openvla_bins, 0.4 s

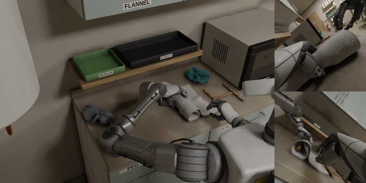R 368 98 1404, -39 7 92, -31 -95 -6, 16, tips 16 34 134, 25 66 135, 7 66 135, -11 67 132. L 228 62 1518, 37 61 70, -81 58 -8, 41, tips 14 -23 133, 25 -80 135, 7 -80 135, -12 -81 131. Base. Camera 996, -1 -80 -61

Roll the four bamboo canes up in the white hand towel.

128 128 128 128 128 128 38 128 128 128 128 128 128 128 128 128 128 128 128 125 127 125 140 142 110 64 128 127 128 128 128 128 128 128 128 128 128 128 128 128 128
